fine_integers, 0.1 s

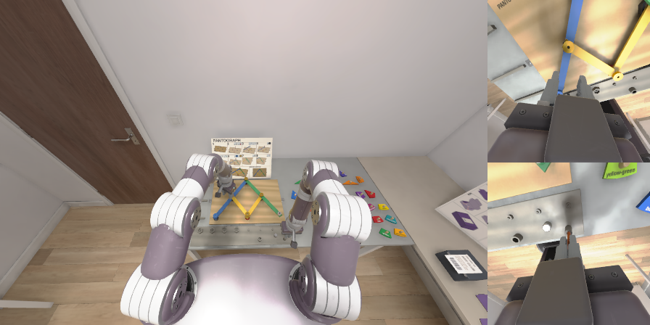R 314 -237 74, 0 0 -100, 1 -100 0, 6. L 526 83 129, 1 0 -100, -57 -82 0, 37. Base. Camera 23 -2 962, 67 -1 -74, -2 -100 0
31402,-23674,7368,-31406,-95,-63,563,52630,8294,12948,-29990,9326,-158,3726,0,0,0

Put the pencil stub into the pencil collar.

31393,-23643,8377,-31413,-97,-96,0,52618,8312,12957,-29996,9327,-165,3726,-4,4,0
